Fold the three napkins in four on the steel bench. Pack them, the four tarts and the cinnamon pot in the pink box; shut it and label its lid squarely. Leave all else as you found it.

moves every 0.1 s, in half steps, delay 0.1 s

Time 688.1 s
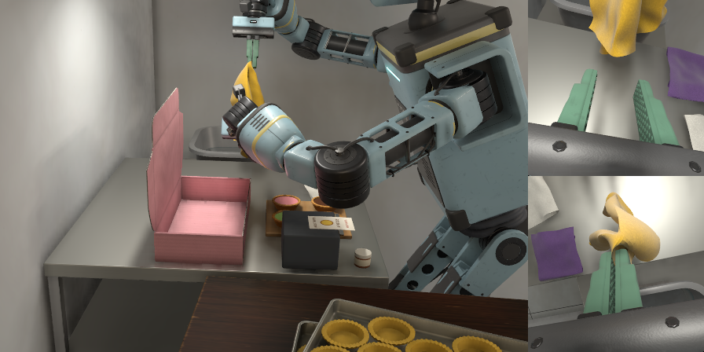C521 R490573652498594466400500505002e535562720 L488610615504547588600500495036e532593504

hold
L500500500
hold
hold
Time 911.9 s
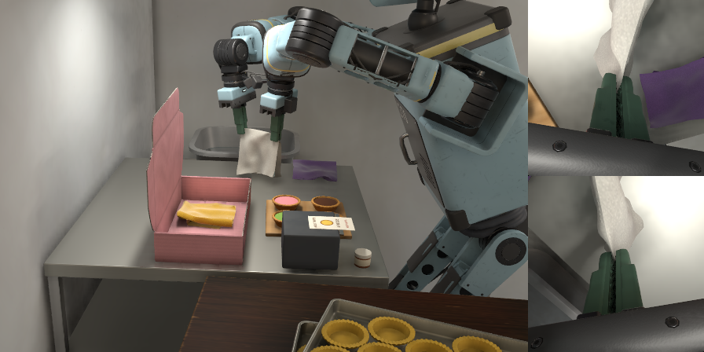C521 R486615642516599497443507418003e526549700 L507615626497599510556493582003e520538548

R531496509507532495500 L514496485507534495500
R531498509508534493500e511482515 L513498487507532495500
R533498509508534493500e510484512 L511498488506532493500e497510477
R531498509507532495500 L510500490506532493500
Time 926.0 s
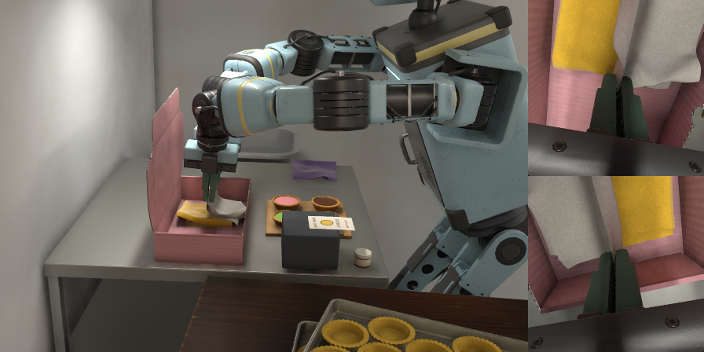C521 R468631584492599487400492505003e523561648 L467630558493599510600507495003e528560502

R487514501500500508500 L488514499500500508500
R487512501501500506500 L485512501500500508500
R485512501500500508500 L486512499500500508500
R485512501502500509500 L486512499500500508500
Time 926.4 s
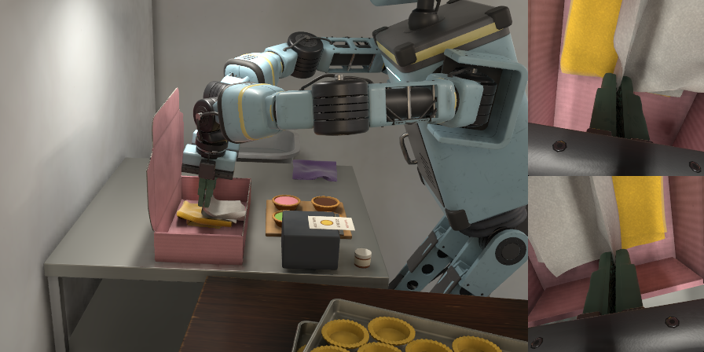C521 R465634584486598487401487504003e523562648 L464633558487599511599513495003e528561502

R485512501502500511500e501496494 L486510499500500510500
R484510500500500510500 L484510500500500510500
R484508500500500510500 L484510500500500510500
R483510502500500510500 L484510500500500510500
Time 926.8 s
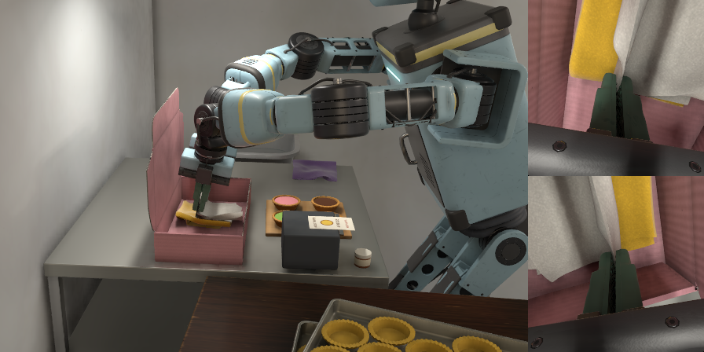C521 R462636584479597487402480504003e523562647 L461636558481597511598520495003e528563502

R485508501502500511500e499510504 L486510499500500510500e500498500
R487506501502502509500e501512506 L488508499500500508500
R491504502501502506500 L492504500501500506500
R494504501499500506500 L494502499499500506500
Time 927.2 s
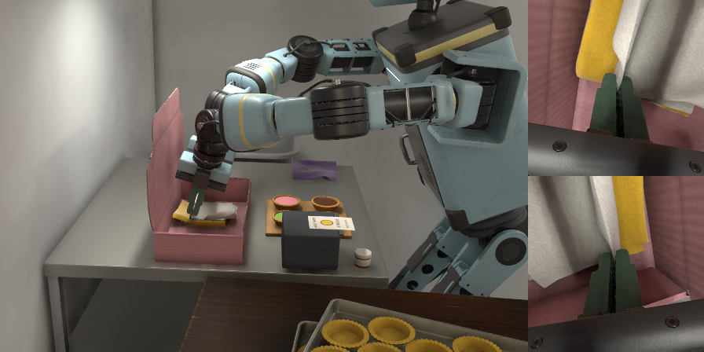C521 R459638584472595488404473505003e523565647 L457638558473596512596527495003e528563502

R496502501 L496502499
hold
hold
hold
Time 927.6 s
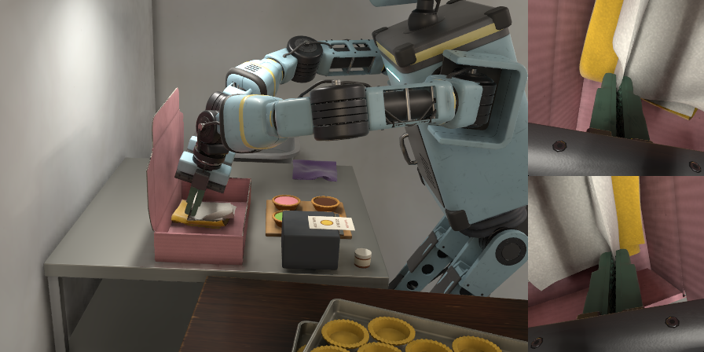C521 R458638585470595487405471505003e523565648 L457638558471595511595529495003e528564502

hold
R498500502502500502510 L498500500502500502510
R494500501503500507500 L494500499501500506500
R492500500502500509500 L492500498500500508500
R492498498502500511507 L491500502502500511507
R490498500502502511500e500502502 L491500502502500511500
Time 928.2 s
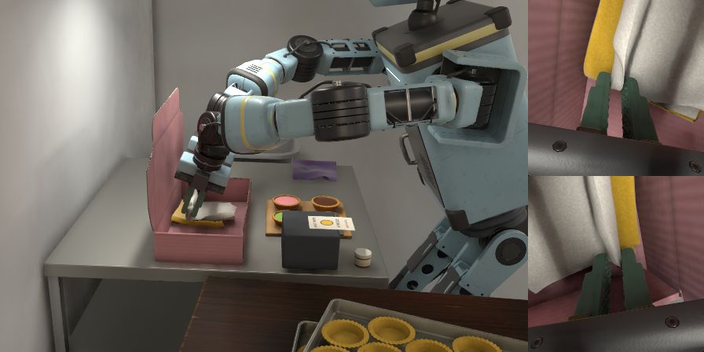C521 R457638585467594488406467504013e523564647 L456638558468594512594533495013e528564501

R490498500502502511500e500504502 L492500500500500510500
R492498500502500509500e500500502 L492498500500500508500
R494496501500500508500 L494496501500500508500
R496494501501500506500 L496494501500500508500
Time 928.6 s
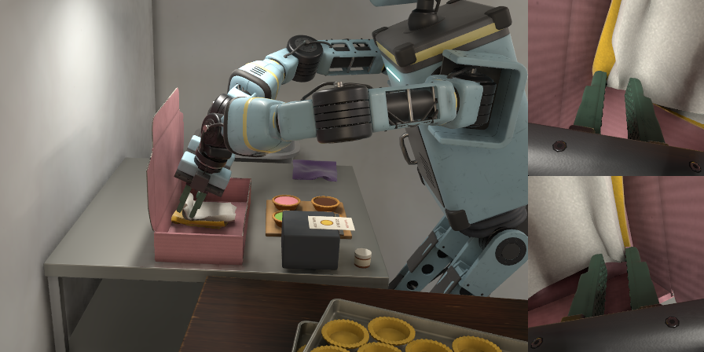C521 R455638585459591490409459504020e523564648 L454638558461591513591540495020e529564500

R496490501501500506503e499498506 L496492501501500506503
R500490500500500502500e498504510 L498490500
R502488500500500498500e499502506 L500486498498500498500
R502484498501500496500 L504482499499500496500
